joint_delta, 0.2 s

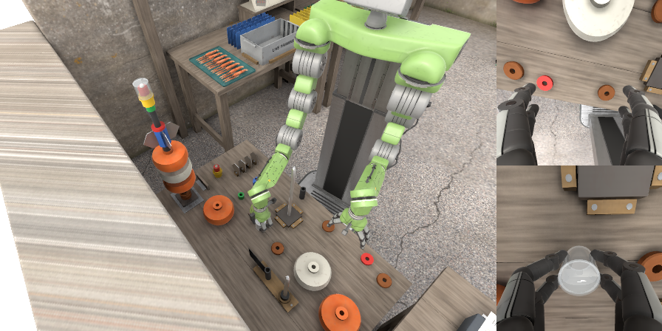R joints -12 12 20 56 146 107 79, 531 -98 28, 0 0 -100, 18 98 0, 32, tips 19 -24 145, 18 24 145, -18 23 145, -18 -24 145. L joints 8 -36 64 81 54 -140 136, 390 244 158, 0 0 -100, 0 -100 0, 126, tips 18 74 147, 18 -74 147, -18 -74 147, -18 74 147. Torso joints 626. Base. Camera 1007 325 1235, -45 -45 -77, -65 75 -6

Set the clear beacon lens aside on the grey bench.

R529453550545467566438485t499517494i500476491m500477491r500525490 L500499501501500500500500 B500500500
